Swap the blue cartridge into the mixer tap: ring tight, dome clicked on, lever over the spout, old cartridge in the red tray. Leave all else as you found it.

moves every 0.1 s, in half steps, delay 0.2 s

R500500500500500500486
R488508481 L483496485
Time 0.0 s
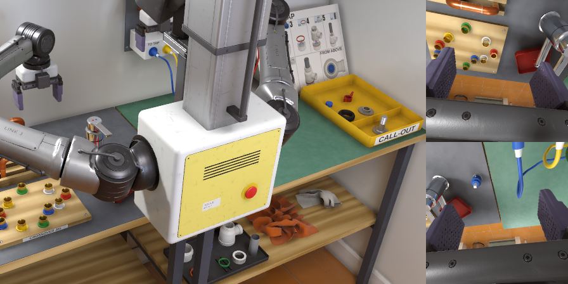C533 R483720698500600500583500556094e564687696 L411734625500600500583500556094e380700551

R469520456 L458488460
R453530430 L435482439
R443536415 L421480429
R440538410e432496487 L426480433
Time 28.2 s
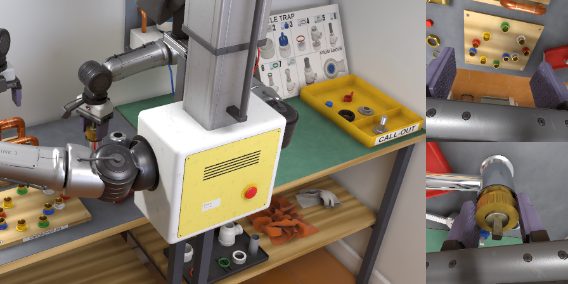C533 R445768646499600500407499538047e516712687 L390728606500600500583500556094e379706528

R500500500500384500500
R500500500500384500500
R500500500500384500500e500502500
R500500500500384500500
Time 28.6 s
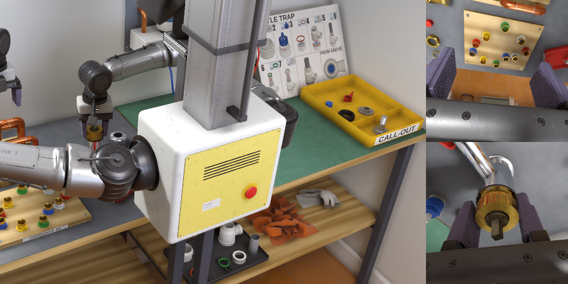C533 R445768646500600500412499452047e516715687 L390728606500600500583500556094e379706528

R500500500500386500500
R500500500500384500500
R500500500500384500500e500502500
R500500500500392500510
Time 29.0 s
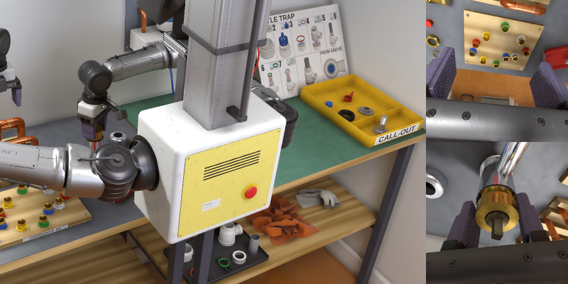C533 R445768646500600499481499402047e516716688 L390728606500600500583500556094e379706528

R500500500500434500500
R500500500500476500500
hold
hold
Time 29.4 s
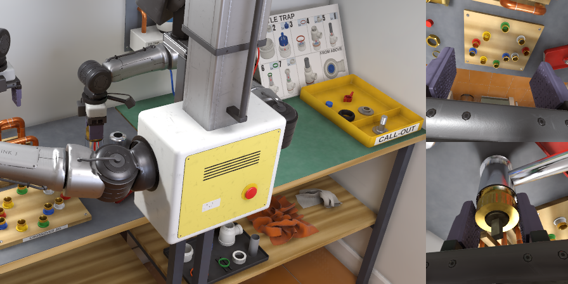C533 R445768646500600499533499406053e516717688 L390728606500600500583500556094e380706528

hold
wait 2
R500500500500544500500
R500500500500588500500
R500500500500602500500e499488498
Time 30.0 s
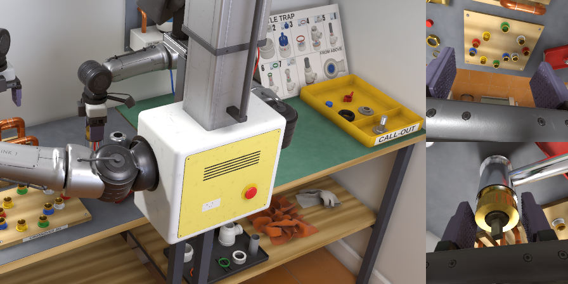C533 R445768646500600499529499404057e516717688 L390728606500600500583500556094e380706528

R500500500500602500500
R498498501500604500500
R500500500500602500500
R500500500500602500500e499490498
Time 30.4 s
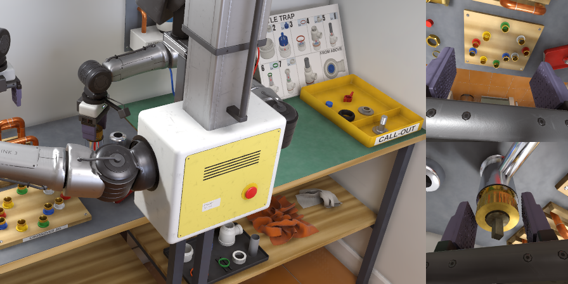C533 R445768646500600499454499411057e516715687 L390728606500600500583500556094e379706528

R500500500500604500500
R500500500500604500500
R500500500500602500500e498486497
R500500500500602500500
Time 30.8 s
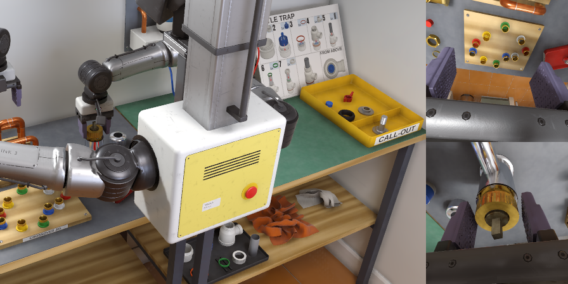C533 R445768647500600500404499471057e516714687 L390728606500600500583500556094e379706528

R500498500500596500478
R500500500500558500500
R500500500500520500500
hold
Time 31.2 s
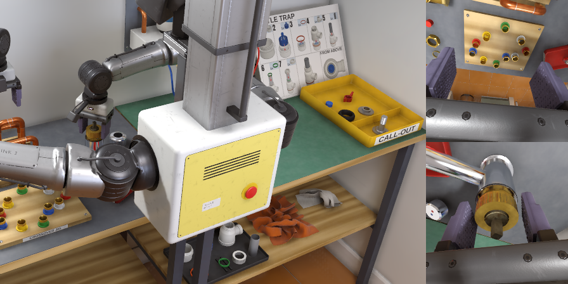C533 R445768647499600500409499541056e516711687 L390728606500600500583500556094e379706528

hold
hold
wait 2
R500500500500456500500
R500500500500412500500e501506502
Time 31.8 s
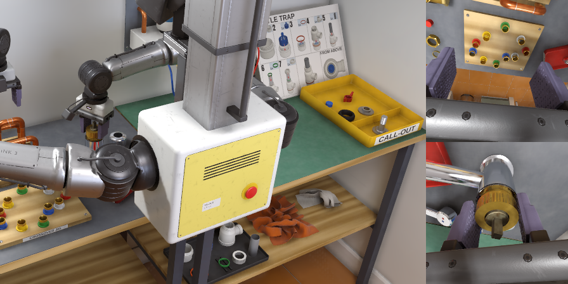C533 R445768647499600500410499544047e516711687 L390728606500600500583500556094e379706528

R500498500500398500500
R500498500500398500500
R500498500500398500500e501508502
R500498500500398500500
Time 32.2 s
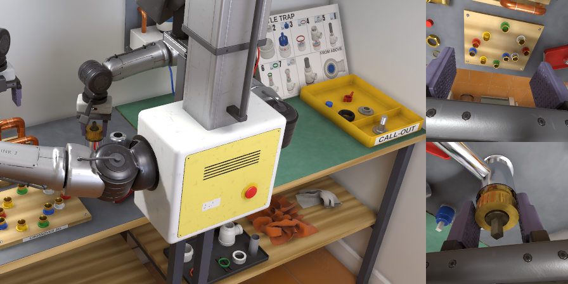C533 R445768647499600500403499474047e516714687 L390728606500600500583500556094e379706528

R500498500500396500500
R500498500500396500500e500502500
R500498500500398500500
R500496500500398500500
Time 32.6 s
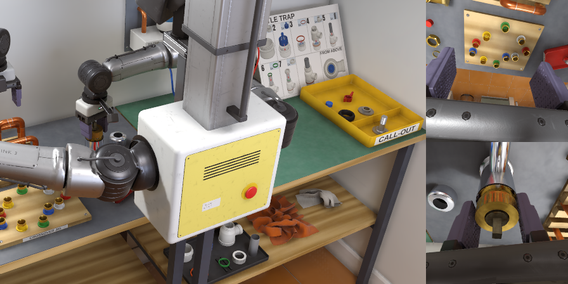C533 R445768646500600499450499413047e516715687 L390728606500600500583500556094e379706528

R500496500500398500500e500500500
R500500500500404500500
R500500500500440500500
hold
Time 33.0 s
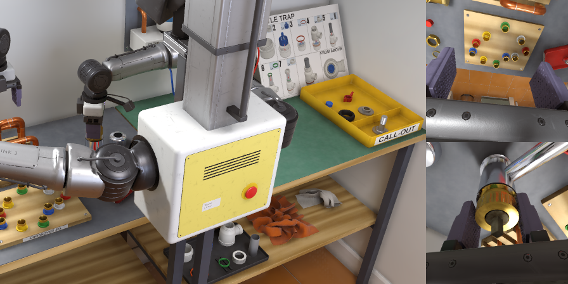C533 R445768646500600499524499403047e516716687 L390728606500600500583500556094e379706528

hold
hold
R500468500500522500500
R501438502500546500500
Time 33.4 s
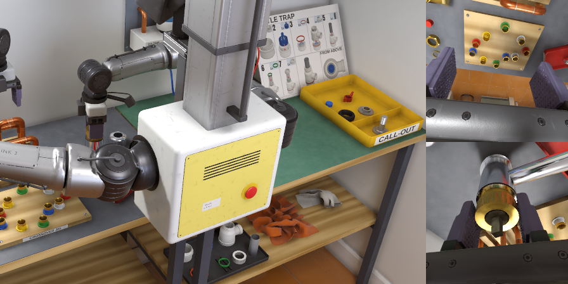C533 R445768646500600499532499405047e516716688 L390728606500600500583500556094e379706528

R497436507500554500500
R492454517502556499500
R481480541500568500500e501480497
R471504566500582500500e503494501
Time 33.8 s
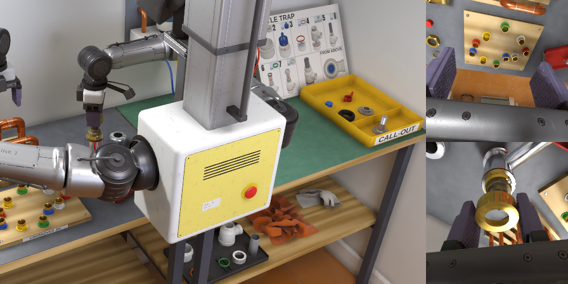C533 R445756648500600500494500400047e516709687 L390728606500600500583500556094e379706528

R465530582500588500500e498512501
R464550585501588502500e493524500
R468566573501588502500
R475576557501588502500
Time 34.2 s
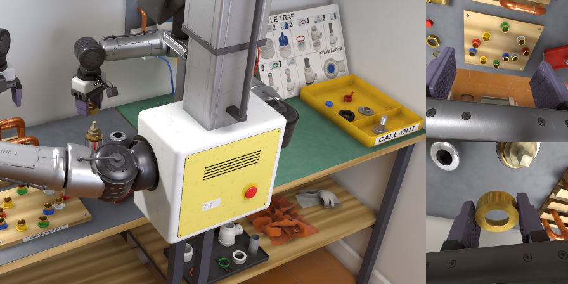C533 R438761665500600499435500424047e516711687 L390728606500600500583500556094e379706528

R484586539502584499500
R489588524500578500500e491546497
R495588510501572502500e491540497
R498582504501564502500
